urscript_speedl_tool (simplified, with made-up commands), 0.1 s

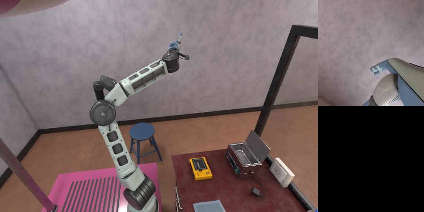R 111 180 1002, 32 -76 56, -9 57 82, 81, tips 13 -11 103, 20 89 104, 5 90 105, -9 34 56, -18 33 50. Camera 911, -3 54 84, 100 5 0

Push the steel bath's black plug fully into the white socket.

speedl(in_tool([0.082, 0.051, -0.011, 0.13, 0.17, 0.14]), a=5)
rq_move(0)
set_thumb([0.000, 0.000, 0.000])
set_index([0.000, 0.000, 0.000])
set_middle([0.000, 0.000, 0.000])
set_ring([0.000, 0.000, 0.000])
set_little([0.000, 0.000, 0.000])
